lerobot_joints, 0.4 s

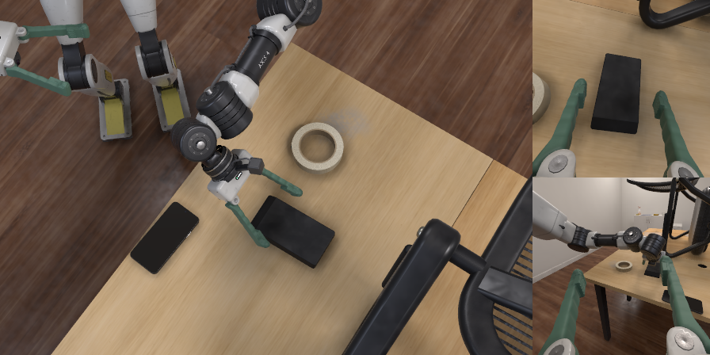R joints 39 33 -26 140 -41 -13 -138, 417 3 268, 31 95 -7, 94 -30 15, 124. L joints 74 25 -50 87 -22 -96 -75, 732 335 62, 50 55 -67, 74 -68 0, 112. Torso joints 381. Camera 1153 258 1424, -35 5 -94, 18 98 -2
{"right_j1.pos": 39.4, "right_j2.pos": 33.0, "right_j3.pos": -25.8, "right_j4.pos": 139.8, "right_j5.pos": -40.7, "right_j6.pos": -12.6, "right_j7.pos": -137.6, "right_grip.pos": 100, "left_j1.pos": 73.9, "left_j2.pos": 25.3, "left_j3.pos": -49.6, "left_j4.pos": 86.8, "left_j5.pos": -22.1, "left_j6.pos": -96.0, "left_j7.pos": -74.6, "left_grip.pos": 90, "t1.pos": 381.1}

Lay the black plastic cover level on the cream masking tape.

{"right_j1.pos": 39.3, "right_j2.pos": 33.0, "right_j3.pos": -25.8, "right_j4.pos": 139.8, "right_j5.pos": -40.7, "right_j6.pos": -12.6, "right_j7.pos": -137.6, "right_grip.pos": 100, "left_j1.pos": 75.4, "left_j2.pos": 26.2, "left_j3.pos": -52.9, "left_j4.pos": 80.4, "left_j5.pos": -21.5, "left_j6.pos": -89.4, "left_j7.pos": -72.8, "left_grip.pos": 90, "t1.pos": 381.1}
